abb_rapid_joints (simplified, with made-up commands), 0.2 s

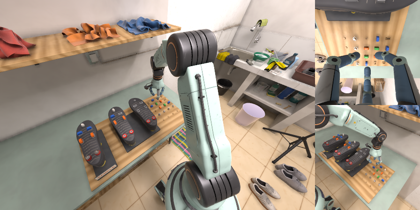R joints 20 28 90 4 55 7, 495 -182 178, 0 1 -100, 87 -49 0, 42, tips 0 -29 146, 25 15 147, -26 15 146. Torso joints 285. Base. Camera 35 163 714, 53 -40 -75, -60 -80 0
MoveAbsJ [20.4,28.0,90.3,4.0,55.1,6.9], v10, fine, tool0;
g_MoveTo 42.4;
Set_thumb [0.0,-29.1,146.4];
Set_index [25.2,14.7,146.5];
Set_middle [-25.5,14.5,146.4];
Set_torso [284.7];
Set_base [0.0,0.0,0.0];

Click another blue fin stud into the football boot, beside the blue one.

MoveAbsJ [25.6,32.2,86.9,4.3,54.3,1.5], v300, fine, tool0;
g_MoveTo 42.3;
Set_thumb [0.0,-29.2,146.4];
Set_index [25.2,14.8,146.4];
Set_middle [-25.2,14.4,146.3];
Set_base [0.0,0.1,0.0];
